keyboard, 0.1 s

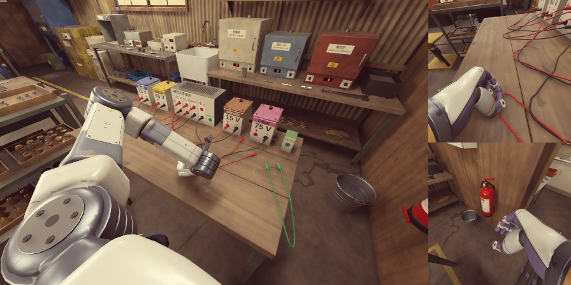R 522 246 107, 4 86 50, 100 0 -9, 22, tips 15 29 124, 21 65 126, 4 65 125, -12 66 122, -28 68 109. L -98 549 463, 12 86 49, 98 -1 -22, 0, tips 18 -38 107, 19 -51 108, 7 -44 63, -10 -41 57, -22 -41 52. Base. Head 39 41. Camera 548, 0 66 75, 100 0 0

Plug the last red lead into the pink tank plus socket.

R> x1 L> a10 r1 s4 ring -1 -2 -2
